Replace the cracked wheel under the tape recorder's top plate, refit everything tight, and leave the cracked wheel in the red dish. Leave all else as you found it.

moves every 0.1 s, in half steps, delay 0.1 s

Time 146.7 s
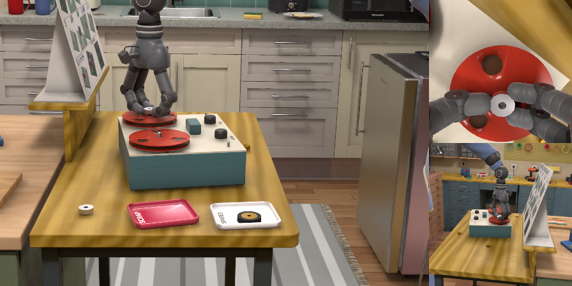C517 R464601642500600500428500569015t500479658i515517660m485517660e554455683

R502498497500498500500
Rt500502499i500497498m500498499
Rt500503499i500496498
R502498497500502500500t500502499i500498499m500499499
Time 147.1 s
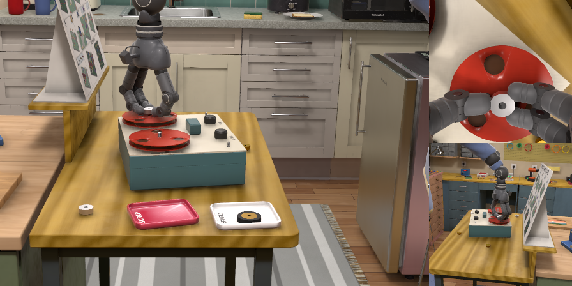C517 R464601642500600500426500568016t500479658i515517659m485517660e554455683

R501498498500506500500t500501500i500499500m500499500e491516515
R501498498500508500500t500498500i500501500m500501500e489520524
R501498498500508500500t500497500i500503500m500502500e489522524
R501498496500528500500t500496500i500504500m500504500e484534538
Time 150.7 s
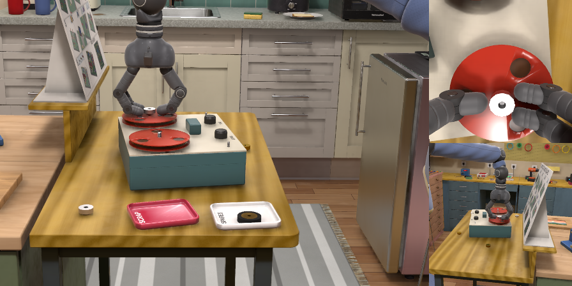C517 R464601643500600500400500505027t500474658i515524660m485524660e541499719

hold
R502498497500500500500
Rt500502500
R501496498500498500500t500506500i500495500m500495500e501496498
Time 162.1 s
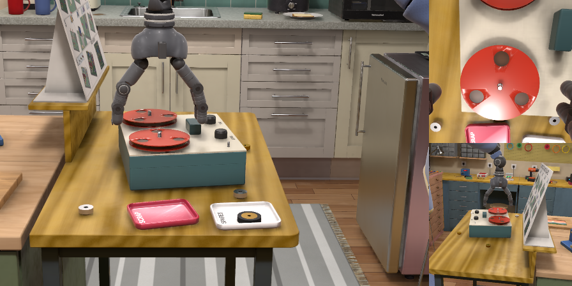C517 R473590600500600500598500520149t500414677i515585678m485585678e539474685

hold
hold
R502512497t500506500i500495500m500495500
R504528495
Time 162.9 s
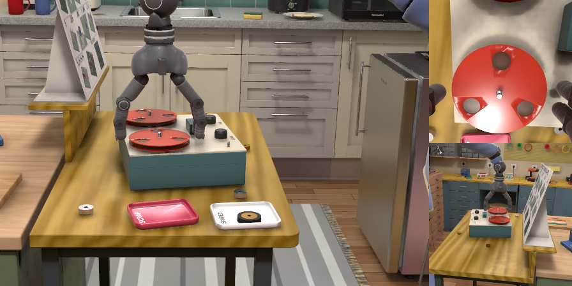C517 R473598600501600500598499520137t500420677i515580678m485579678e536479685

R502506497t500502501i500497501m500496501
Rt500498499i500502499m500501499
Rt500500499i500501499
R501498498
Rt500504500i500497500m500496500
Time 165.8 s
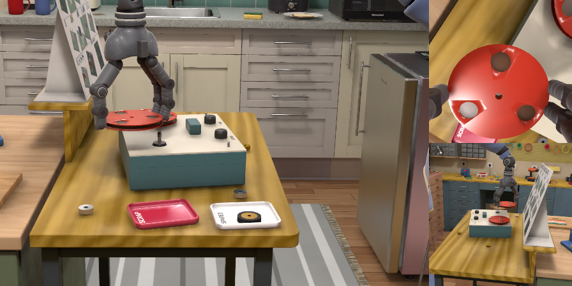C517 R457589595501600500573499568117t500426676i515566678m485566678e537470668

R417526479499406502500
R436558481500404503500
R460582487500424503500e464554462
R482590494499462502500e453578512
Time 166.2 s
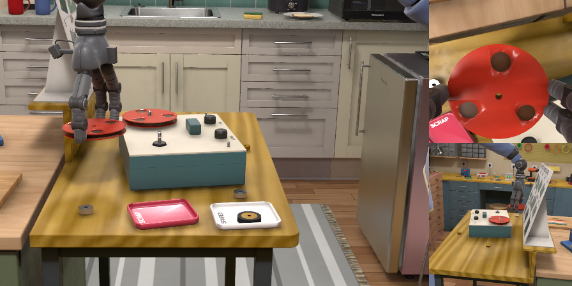C517 R440595591501600500514500599117t500426676i515566678m485566678e533472649

R496584499498490503500e450588539
R503574502e460572532
R506558499e472552516
R505544496
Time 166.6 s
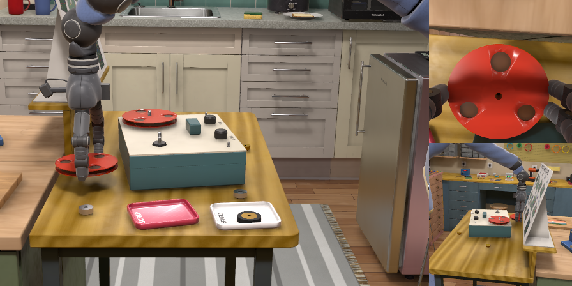C517 R437612591501600499496501600117t500426676i515566678m485566678e525487653

R504532495
R502520497
R501510498
Ri500490501
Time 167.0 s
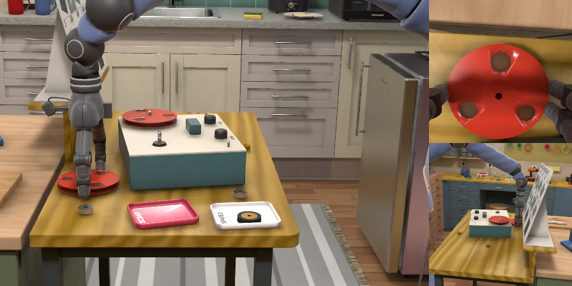C517 R438620590500600499496501600117t500426676i515566678m485566678e522492654

R501502498500500500500
hold
hold
R501500498t500507501i500495500m500494500
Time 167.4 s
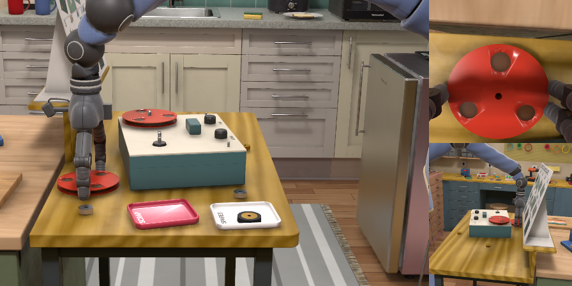C517 R438620590500600501497499600117t500426676i515566678m485565678e522492653

R501498498t500499500i500499500m500499500
Rt500499500i500502500m500502500
R500492500t500498500i500503500m500503500
R501474498t500497500i500505500m500504500
R501450498t500494500i500509500m500509500
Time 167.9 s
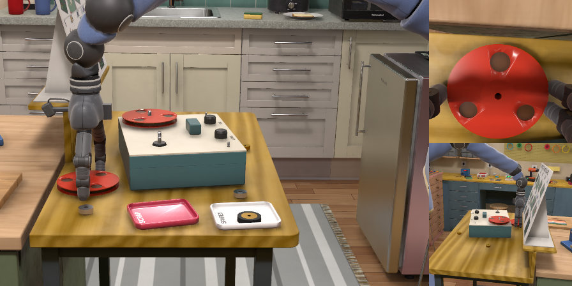C517 R438620590500600500497500600122t500423676i515568678m485567678e522492653

R502422497t500489500i500516500m500517500
R504404498500502500500t500492500
R505396504500514500500t500496501
R511400516501530498500
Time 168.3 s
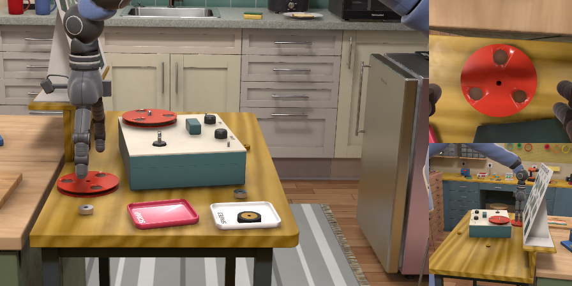C517 R438606590500600500497500600147t500413676i515583678m485583678e526484653

R523420543501546498500
R537444566500556500500t500501500
R545472585500562500500
R548488592501562498500
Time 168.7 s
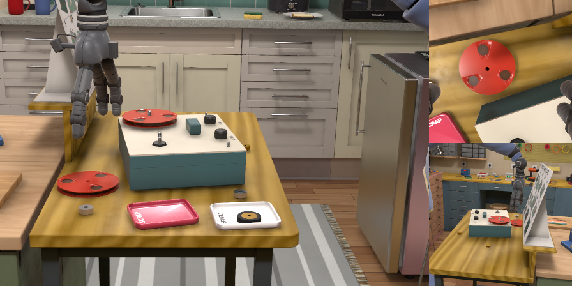C517 R442590599499600500527500596150t500413677i515585678m485585678e532476663

R549498593501562498500
R551500592501562498500
R552498590501562498500e530510599
R552498590501562498500e534510594
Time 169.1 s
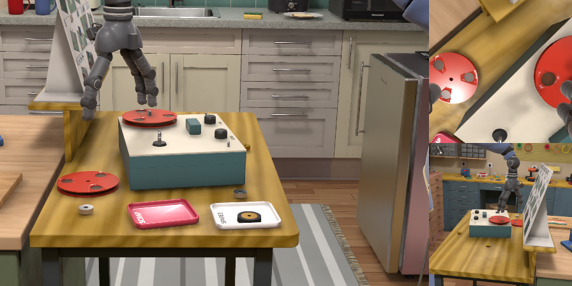C517 R452588618499600500567501575149t500414677i515585678m485585678e538476686

R548498585501562498500e533514588
R543500578501560498500e530518579
R532504560501552498500e522518560
R522506540501540498500e512518540
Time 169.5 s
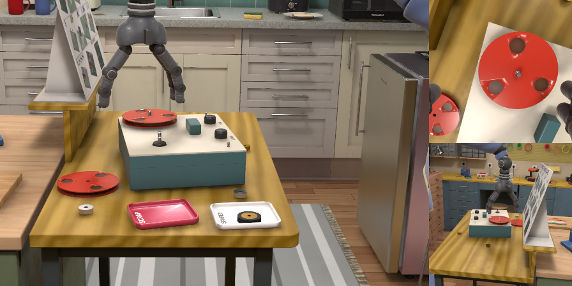C517 R461589637499600500592501538149t500414677i515585678m485585678e545478706

R512504517501522498500e503512520
hold
hold
hold
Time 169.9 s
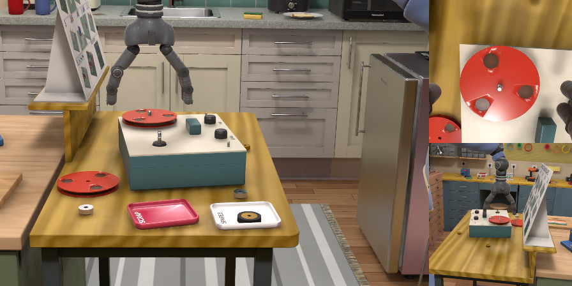C517 R464590643500600500598500520149t500414677i515585678m485585678e547480712

R502512497500500500500t500504500i500495500m500495500
R502528494t500505500
R502538494i500495500m500495500
R501536496t500500501i500499500m500499500
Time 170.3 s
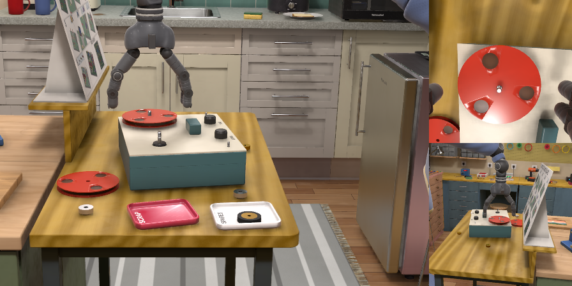C517 R464593643500600500598500520142t500417677i515581678m485581678e546482712

R502526497t500503501i500497501m500497501
R502518497t500499500i500499500m500499500
R502508497t500504501i500496501m500496501
Rt500500499i500501499m500501499
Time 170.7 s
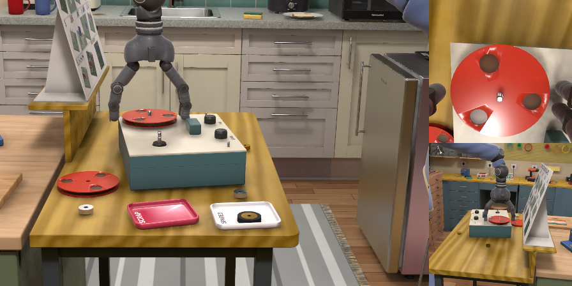C517 R464599642500600500598500520136t500419678i515578679m485578679e544485713

hold
hold
Rt500503500i500496500m500496500
Rt500505500i500494500m500494500
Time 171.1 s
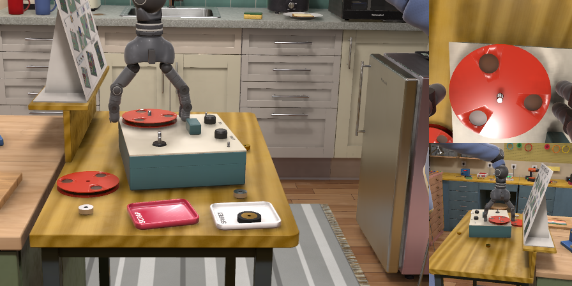C517 R464600642500600500598500520137t500420677i515579678m485579678e544486713

Ri500494500m500494500
Rt500503500i500494500m500494500
Rt500502499i500494500m500494500
Rt500502500i500494501m500494501
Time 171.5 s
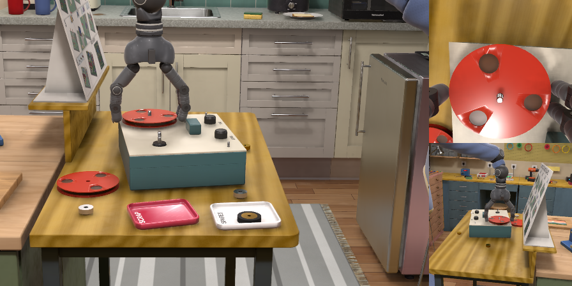C517 R464600642500600500598500520124t500425677i515571678m485571678e544486713

Rt500503500i500494500m500494500
Rt500499500i500499500m500494500
Rt500502500i500499500m500499500
Rt500507501i500496501m500497501
Rt500512502i500492501m500494501
Ri500491501m500492501
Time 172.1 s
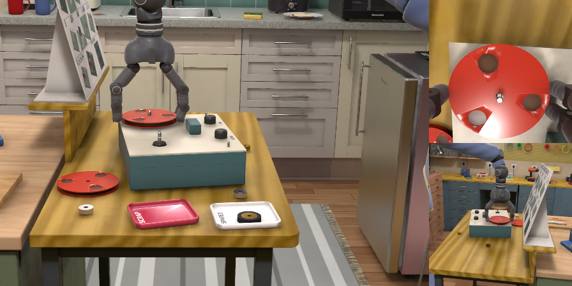C517 R464600642500600500598500520119t500426676i515568678m485567678e544486713

Rt500512502i500489501m500490501
Rt500512501
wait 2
R504474498
R506452502e515476497
R527440521
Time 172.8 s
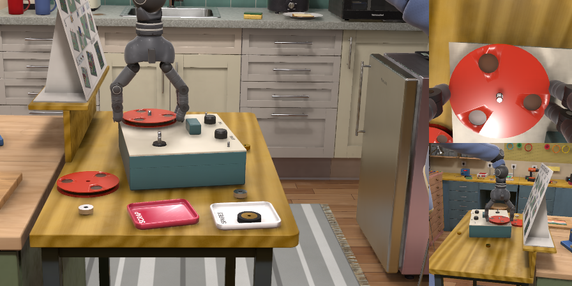C517 R464599642500600500598500520117t500427677i515567678m485567678e545485713

R552446545e556458535
R571462565e574454552
R578484572e573472563
R580496574e570496574
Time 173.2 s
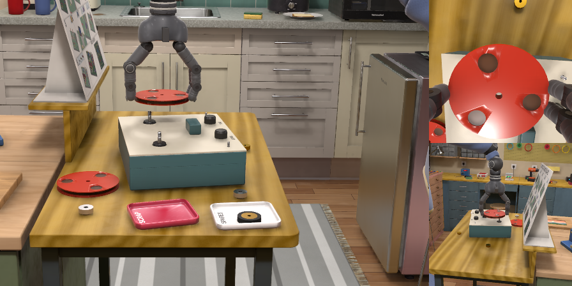C517 R473588651499600500598501520117t500426676i515566678m485566678e557476719

R578498572e568506575
R581498572e572508573
R581498572e575510573
R581502572e575518570
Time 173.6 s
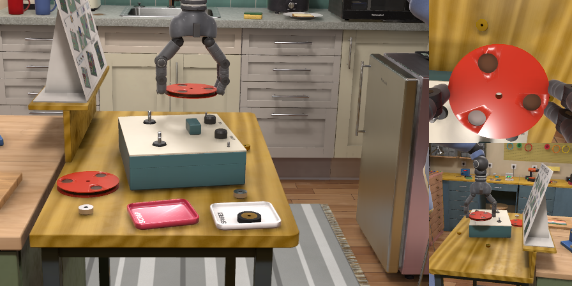C517 R490588667499600500598501520117t500426676i515566678m485566678e572475735

R578514570500498497500e569526568
R561546555e546538555
R542574534e513558548
R521590516e486566535
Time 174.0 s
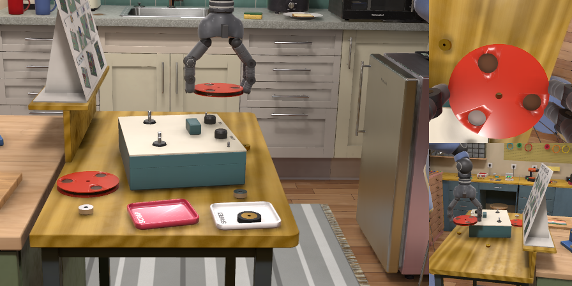C517 R505593681499600499598501521117t500426676i515566678m485566678e587480750

R506586505
R502574497
R504560495502500501500
R502546497
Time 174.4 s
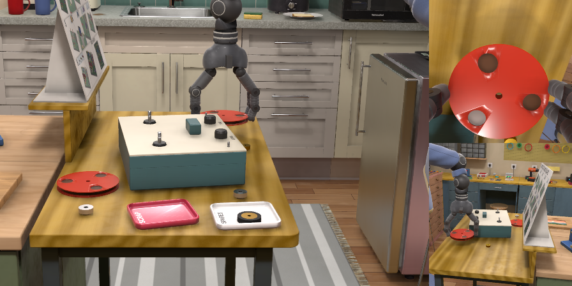C517 R507611684501600500598499521117t500426676i515566678m485566678e583491754

R501536498
R501522498e495514504
R502512497e497506500
hold
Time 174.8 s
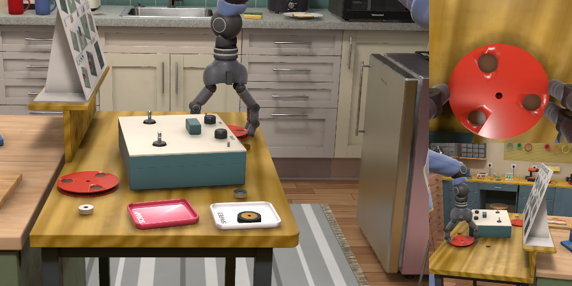C517 R508620684500600500598500521117t500426676i515566678m485566678e580496755

hold
R501500498
hold
Rt500510501i500493500m500494500
Rt500503500i500498500m500498500
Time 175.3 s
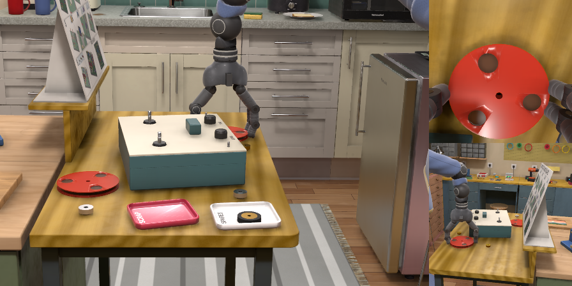C517 R507621684501600500598499521117t500427676i515567678m485566678e580495754

R501498498t500499500i500501500m500501500
R502496497t500498500i500502500m500502500
R502494497t500497500i500503500m500503500
R502484497t500496500i500504500m500504500
R501474498i500507500m500507500
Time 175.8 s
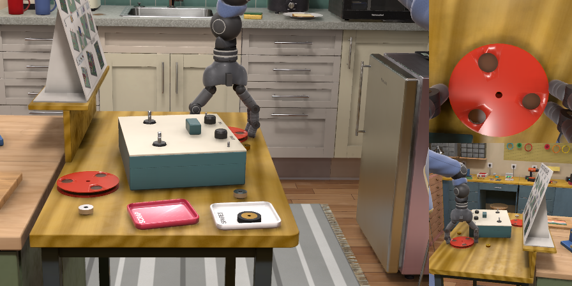C517 R507620684500600500598500521122t500424676i515569678m485568678e580495755

R501464498t500499500m500506500
R501462498t500501500
R501474498m500502500
hold
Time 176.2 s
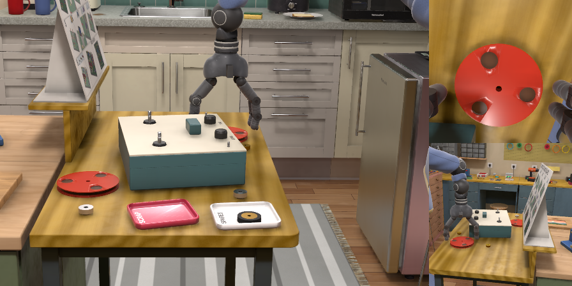C517 R508614684500600500598500521131t500421676i515575678m485575678e582493755

Rt500501501
hold
R502492497t500506500i500496500m500496500
R502474497t500512500i500488500m500488500
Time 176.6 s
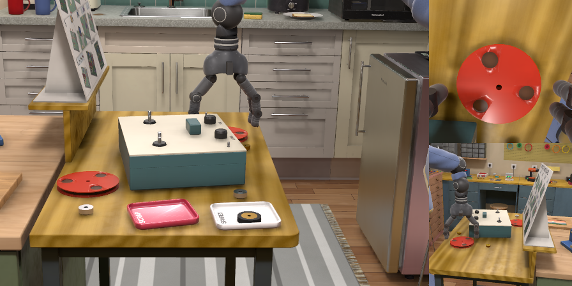C517 R507614684500600500598500521131t500422677i515575678m485576678e583493755

R500450497t500511500i500488500e514478495
R500424497t500508500i500488500m500488500e522464491
R500404493t500505500i500488500m500488500e526458489
R501402476t500504500i500488500m500488500e515456481
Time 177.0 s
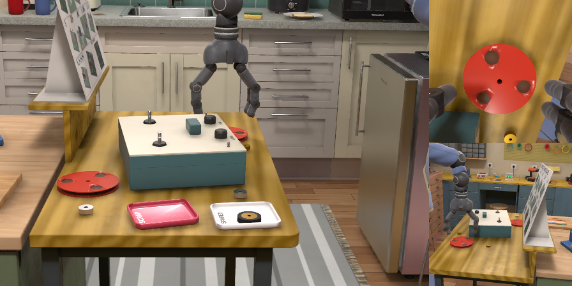C517 R507605684500600500598500521107t500434677i515563678m485564678e586488754

R498412453t500506500i500488500m500488500e498456470
R497442425t500508500i500488495m500488496e472464458
R496470404t500509500i500488490m500488491e455472450
R496490394t500509500i500487484m500487485e443482446
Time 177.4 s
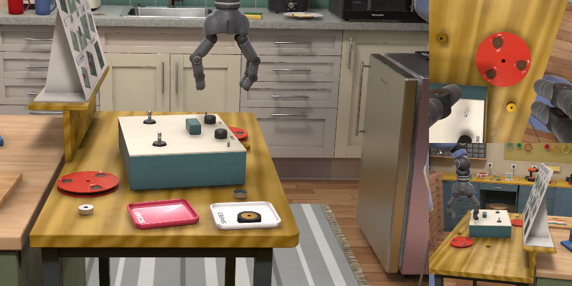C517 R507587675500600500598500521085t500441677i515548677m485549677e586478747

R496496391t500509499i500488487m500488486e441486445
R497498392t500511491i500490492m500489491e443488443
R497498392t500512487i500497497m500497496e442490441
R497498392t500512484i500496499m500497499e442492441
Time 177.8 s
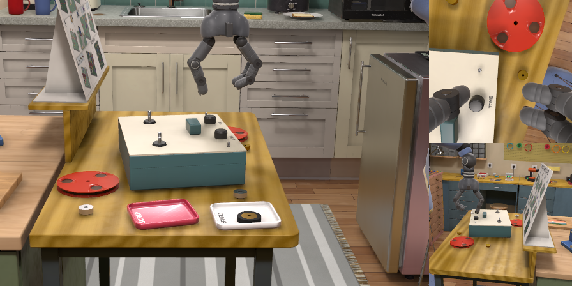C517 R506586653500600501598500521057t500453675i515532661m485532661e573473734

R496498394t500511490m500498500e443494436
R494498392t500508495i500499500m500499500e444496435
R496502394t500497505i500498500m500498500e446500433
R496514404t500494503i500499500m500499500e446506439
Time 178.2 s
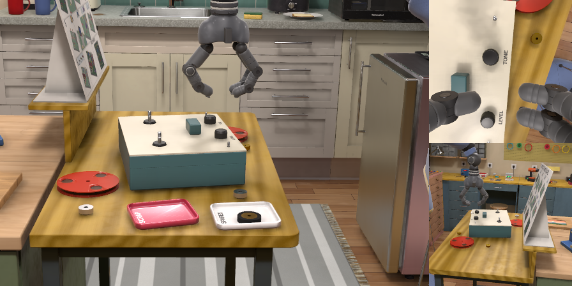C517 R505586630500600501598500521039t500468659i515529660m485529660e561470719

R499528419t500500498e449516448
R501538450t500504496e460524470
R501538478
R501522496t500503499
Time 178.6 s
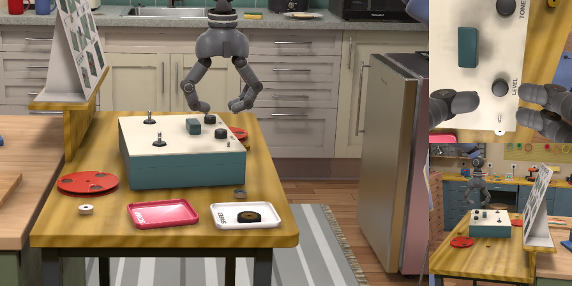C517 R504592614500600501598500521040t500466660i515528660m485529660e551472707

R503508500t500503500
R501498498500502500500
hold
hold
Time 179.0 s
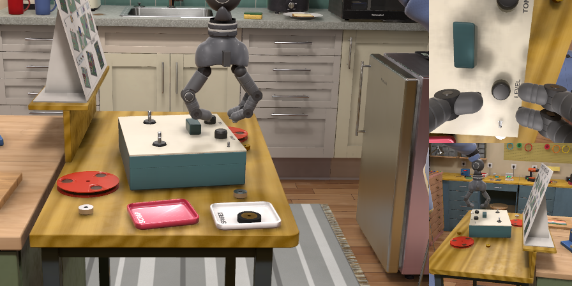C517 R504595614500600500598500520036t500469659i515528660m485529660e549474707

R502514497t500504500i500496500m500496500
R502530497t500501499i500499500m500499500
R501538496t500503498i500497499m500497499
R501536496t500499500i500499500m500499500
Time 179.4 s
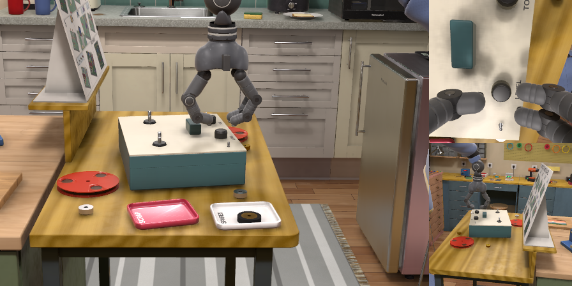C517 R504598613500600500598500520032t500472659i515526660m485527660e548476707

R502528497t500502499i500498499m500498499
R502518497t500502501i500499501m500499501
Rt500501500i500499500m500499500
R502500497t500501501
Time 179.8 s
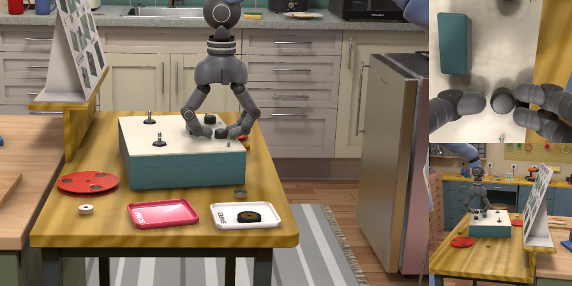C517 R504605613500600500598500520029t500473658i515525660m485525660e545480707

R501498498
hold
Rt500504500i500496500m500496500
Rt500504500i500495500m500495500
Rt500504500m500495500
